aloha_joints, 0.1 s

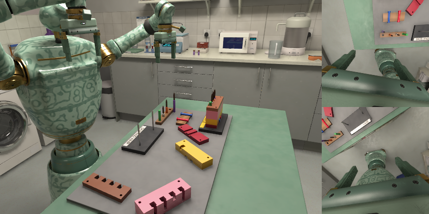R joints 147 23 -94 94 -91 126 -151, 405 -73 337, 0 0 -100, 0 -100 0, 110. L joints 149 56 -113 99 164 -129 87, 464 323 266, 0 0 -100, 0 -100 0, 110. Torso joints 243. Base. Camera 1128 -523 468, -59 71 -39, 78 63 -3
[2.604, 0.978, -1.975, 1.732, 2.860, -2.251, 1.527, 1.00, 2.573, 0.397, -1.635, 1.634, -1.593, 2.194, -2.627, 1.00, 0.243, 0.000, 0.000, 0.000]

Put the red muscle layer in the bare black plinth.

[2.603, 0.975, -1.975, 1.729, 2.860, -2.250, 1.527, 1.00, 2.572, 0.398, -1.636, 1.633, -1.594, 2.194, -2.629, 1.00, 0.243, 0.016, -0.011, 0.024]
